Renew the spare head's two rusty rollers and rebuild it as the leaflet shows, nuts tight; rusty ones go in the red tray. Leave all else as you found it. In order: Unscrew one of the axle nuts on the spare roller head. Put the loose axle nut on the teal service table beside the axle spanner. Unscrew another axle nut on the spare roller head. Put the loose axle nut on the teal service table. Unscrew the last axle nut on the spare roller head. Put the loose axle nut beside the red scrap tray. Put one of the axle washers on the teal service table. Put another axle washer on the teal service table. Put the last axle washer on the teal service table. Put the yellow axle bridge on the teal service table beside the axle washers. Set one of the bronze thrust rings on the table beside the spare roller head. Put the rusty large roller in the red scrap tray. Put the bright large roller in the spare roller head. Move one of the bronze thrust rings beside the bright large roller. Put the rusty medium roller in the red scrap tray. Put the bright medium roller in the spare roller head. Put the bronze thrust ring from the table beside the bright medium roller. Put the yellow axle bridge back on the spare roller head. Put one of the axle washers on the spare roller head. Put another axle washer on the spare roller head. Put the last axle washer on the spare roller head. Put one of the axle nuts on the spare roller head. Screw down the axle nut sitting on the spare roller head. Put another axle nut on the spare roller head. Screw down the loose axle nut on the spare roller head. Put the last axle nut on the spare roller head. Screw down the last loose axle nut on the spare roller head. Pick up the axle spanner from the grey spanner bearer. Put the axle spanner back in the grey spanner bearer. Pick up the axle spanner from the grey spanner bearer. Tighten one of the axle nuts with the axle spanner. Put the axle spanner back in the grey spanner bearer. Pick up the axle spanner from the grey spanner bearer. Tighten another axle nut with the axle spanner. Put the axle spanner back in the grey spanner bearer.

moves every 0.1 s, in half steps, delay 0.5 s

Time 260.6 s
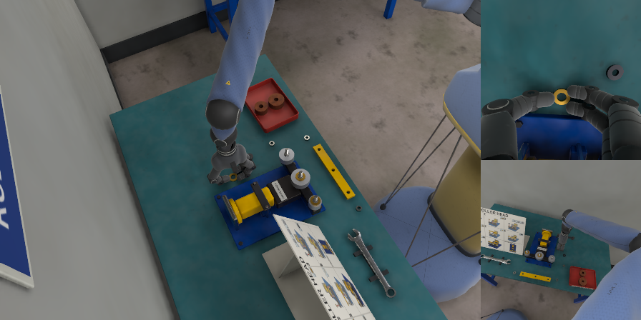C559 R468795410500600500592500540019t500478659i515519661m485519661e510655496

R520408501
R528402503e515450519
R542406505e517450519
R564422507e519458528
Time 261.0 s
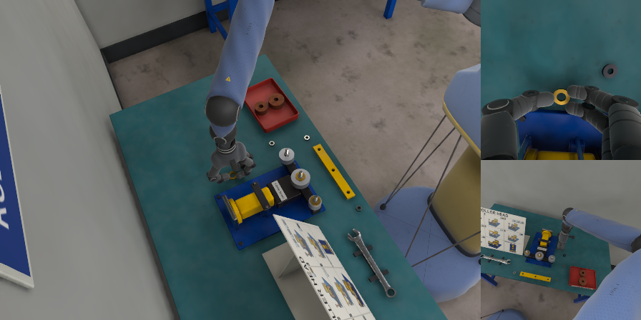C559 R469789410500600500592500540019t500478659i515519660m485519661e511651498

R583444511
R597468513
R603486514
R603498512e510502524
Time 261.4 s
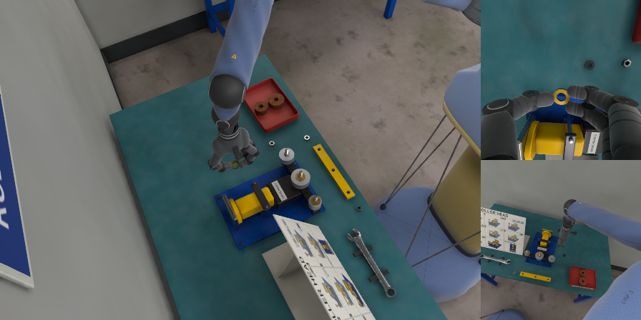C559 R474769411499600499592501540019t500478659i515519660m485519661e515640504

R598502511e509500520
R578506510
R552510505
R526508503
